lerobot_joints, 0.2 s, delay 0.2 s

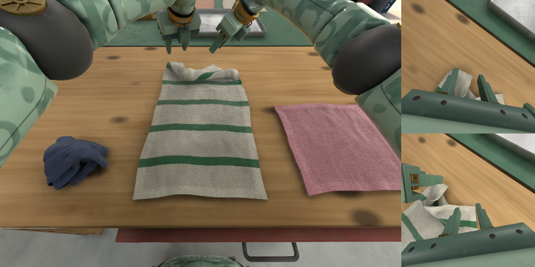R joints 113 6 -79 33 123 -81 -8, 793 -53 886, 31 47 -83, 82 -57 -1, 35. L joints 122 -5 -106 34 -125 93 -142, 787 82 885, 44 22 -87, 43 -90 -1, 45. Torso joints 127. Base. Head 0 54. Camera 245 0 1145, 58 0 -81, 0 -100 0
{"right_j1.pos": 113.1, "right_j2.pos": 6.5, "right_j3.pos": -79.1, "right_j4.pos": 32.6, "right_j5.pos": 122.8, "right_j6.pos": -81.3, "right_j7.pos": -7.9, "right_grip.pos": 32, "left_j1.pos": 121.8, "left_j2.pos": -4.7, "left_j3.pos": -105.6, "left_j4.pos": 34.2, "left_j5.pos": -125.1, "left_j6.pos": 93.1, "left_j7.pos": -142.3, "left_grip.pos": 41, "t1.pos": 127.0, "forward.pos": 0.0, "left.pos": 0.0, "turn_left.pos": 0.0, "pan.pos": 0.1, "tilt.pos": 54.5}

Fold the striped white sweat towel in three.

{"right_j1.pos": 112.0, "right_j2.pos": 6.1, "right_j3.pos": -78.8, "right_j4.pos": 32.0, "right_j5.pos": 122.4, "right_j6.pos": -80.7, "right_j7.pos": -9.2, "right_grip.pos": 32, "left_j1.pos": 120.9, "left_j2.pos": -3.8, "left_j3.pos": -105.4, "left_j4.pos": 35.7, "left_j5.pos": -125.1, "left_j6.pos": 91.6, "left_j7.pos": -141.9, "left_grip.pos": 41, "t1.pos": 127.0, "forward.pos": 0.0, "left.pos": 0.0, "turn_left.pos": 0.0, "pan.pos": 0.1, "tilt.pos": 54.5}
